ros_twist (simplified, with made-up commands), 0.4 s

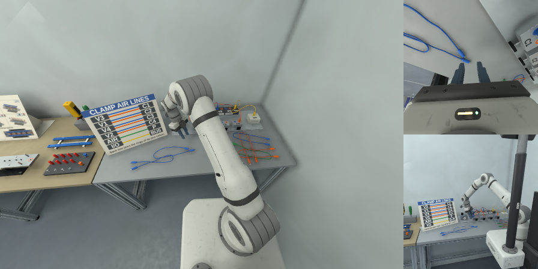R 562 233 98, -21 -31 -93, 79 -61 3, 29. Base. Camera 2 147 755, 65 -3 -76, -4 -100 0

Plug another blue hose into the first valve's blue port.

twist: {linear: {x: -0.062, y: 0.060, z: -0.059}, angular: {x: -0.28, y: 0.21, z: 0.60}}
gripper: {position: 0.029}
cmd_vel: {linear: {x: 0.000, y: 0.000}, angular: {z: 0.000}}
